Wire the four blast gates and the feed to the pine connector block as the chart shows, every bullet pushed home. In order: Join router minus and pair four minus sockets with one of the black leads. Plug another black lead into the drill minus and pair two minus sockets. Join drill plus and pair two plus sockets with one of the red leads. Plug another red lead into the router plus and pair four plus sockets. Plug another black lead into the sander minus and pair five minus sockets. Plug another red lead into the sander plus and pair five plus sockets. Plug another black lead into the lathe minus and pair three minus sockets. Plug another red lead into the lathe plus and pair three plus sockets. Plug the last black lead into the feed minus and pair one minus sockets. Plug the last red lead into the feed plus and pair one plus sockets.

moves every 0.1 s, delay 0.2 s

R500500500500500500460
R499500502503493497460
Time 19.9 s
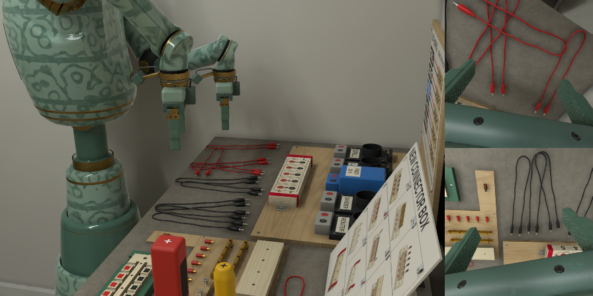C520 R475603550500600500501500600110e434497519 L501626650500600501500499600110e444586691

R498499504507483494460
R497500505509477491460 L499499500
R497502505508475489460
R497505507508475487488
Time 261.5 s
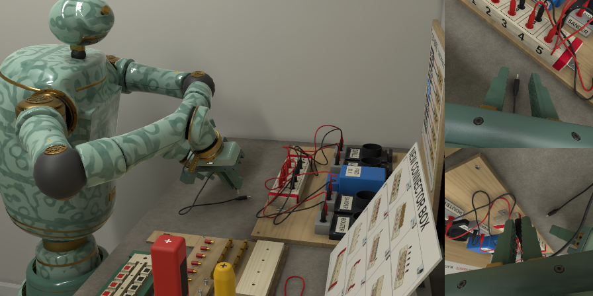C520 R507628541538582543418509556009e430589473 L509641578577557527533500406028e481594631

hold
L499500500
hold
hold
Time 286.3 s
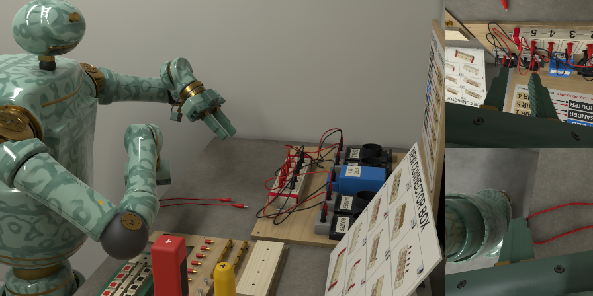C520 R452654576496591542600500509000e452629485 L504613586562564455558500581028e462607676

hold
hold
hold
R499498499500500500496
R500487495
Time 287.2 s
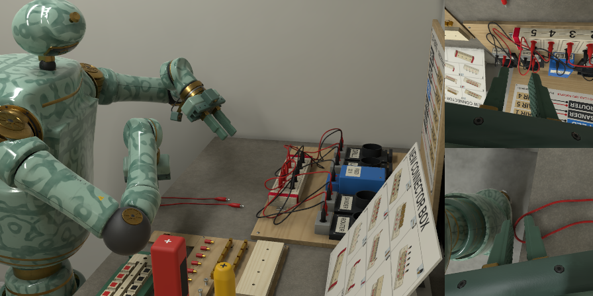C520 R452646574496591542600500509028e456620483 L504613586562564455558500581028e462607676

R500453498e515459503
R499455501e513459505
R499461503e509465507
R500476502e504479505
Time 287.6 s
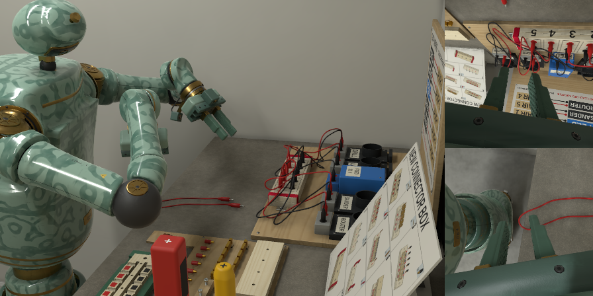C520 R452625572496591542600500509028e462604484 L504613586562564455558500581028e463607676

R499492500500500500500
hold
R500500500
hold
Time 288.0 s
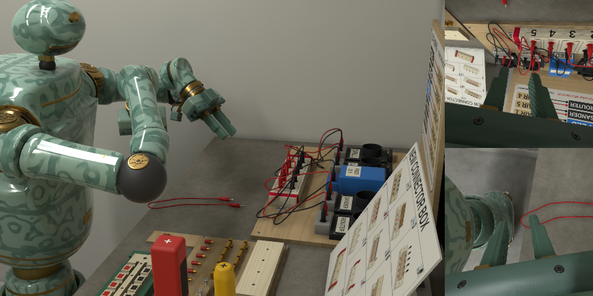C520 R452619573496591542600500509028e463599485 L504613586562564455558500581028e462607676

Re500488496
Re500477492
Re499471490
R500500500500500500500e498474491
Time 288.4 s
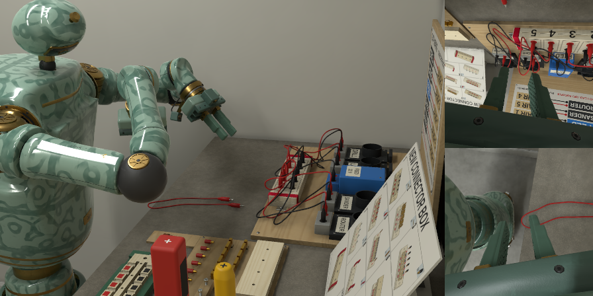C520 R452619573496591542600500509028e463594483 L504613586562564455558500581028e462607676

Re498485495
hold
hold
R510502499497510499500 L501503504509507494500
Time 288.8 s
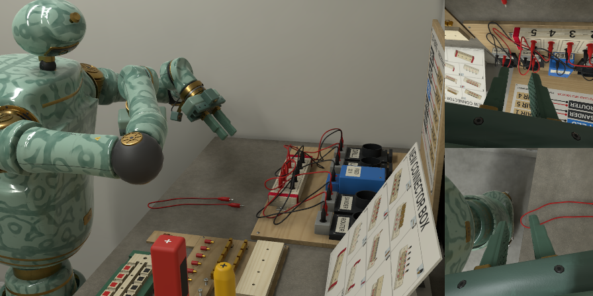C520 R452619573496591542600500509028e462587481 L504613586562564455558500581028e462607676

R521505498495520497500 L502505508519515488500
R526506498494525496500 L502506510523518485500
R527505497495525495500 L502505510523519485500
R527503497496525494500 L501506510523519486500
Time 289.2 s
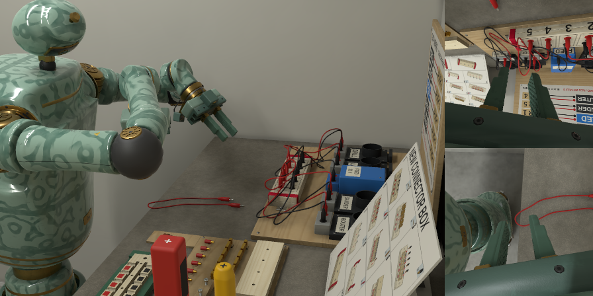C520 R458621572506593537600498490028e462582482 L505615588564564458568479571028e461606678

R528503497497525494500 L502506510523518486500
R528503497499524494500 L502505509523518486500
R528503497500524493500 L502505510524518487500
R528503497500525492500 L502505510524518487500
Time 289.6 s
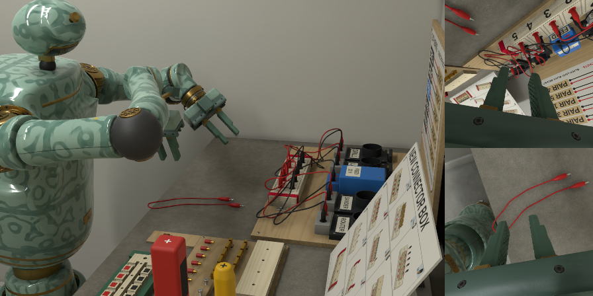C520 R472623570527593525586488451028e463575485 L507618593568563462573440533028e458606681

R528503498501525492500 L502505510524518487500
R527504498502524491500 L502506510525518488500
R526505497503523491500 L502506509525518488500
R526505497504523490500 L502505509525518488500
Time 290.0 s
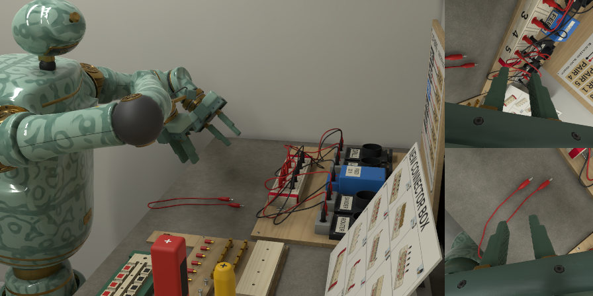C520 R482624569542590514565481426028e463570490 L508620596570562465565424495028e456605684

R525505497504523489500 L501505510525518489500
R523507498505522489500 L501506510525517489500
R522508498506522489500 L502506510525517489500
R521510498508522488500 L502506510526518490500
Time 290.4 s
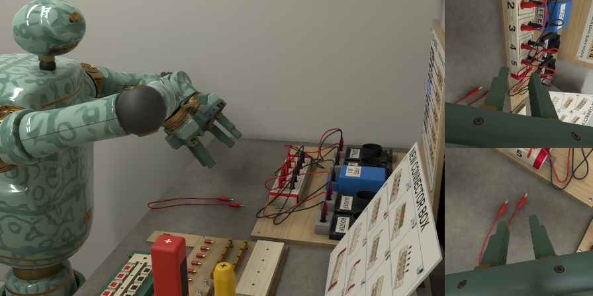C520 R493627567557582501533478408028e464568497 L509622601573561469543424451028e453604687

R519511498508520487500 L502506510526517490500
R516514498508519486500 L502507509526517490500
R514517499509519485500 L502507509526517491500
R509522499509518486500 L502507510527517491500
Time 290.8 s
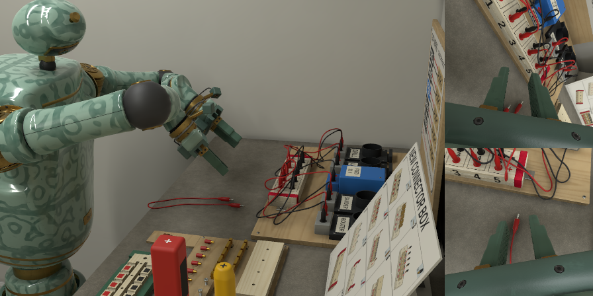C520 R503632566570571489500485401028e466570505 L510625604576559473514444418028e451603689

R505525499508515488500 L502507510527517491500
R501525500505509492500 L502508510527517491500
R499522500 L502508509525516492500
R499513500 L501505505516510495500
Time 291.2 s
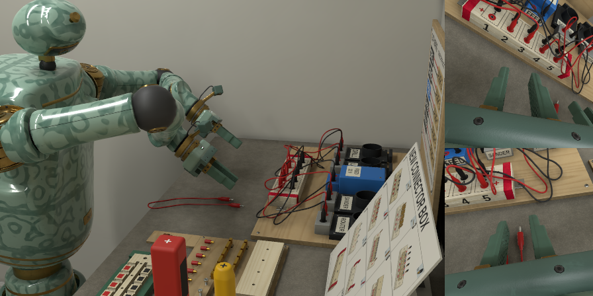C520 R506641565578558478474499403028e467576514 L511629609578558477486480403028e449602691

L500501502
R499500500
hold
R499501500500500500492
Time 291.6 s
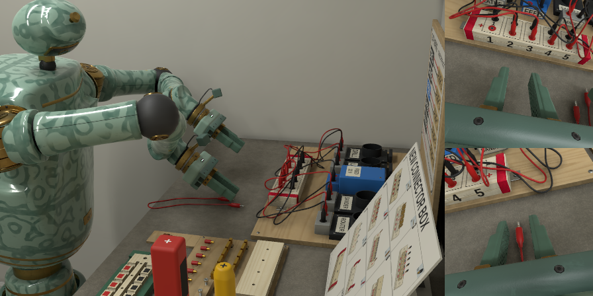C520 R506646565579557478473500404028e467579515 L512631611579557479474500404028e448602692

R499507502500502500500
R499513504500503500500
R500514503500502500500
R501512500
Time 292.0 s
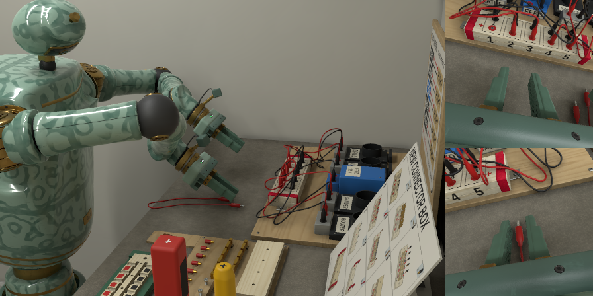C520 R506648566578557476471500404020e467581518 L512631611579557479474500404028e448602692

R500509499
R499507500
hold
hold
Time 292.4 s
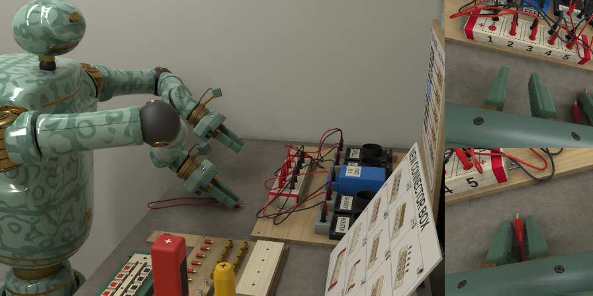C520 R507653566578557475470500405020e467584519 L512631611579557479474500403028e448602692

hold
R500501500
R500500500500500501480
hold
hold
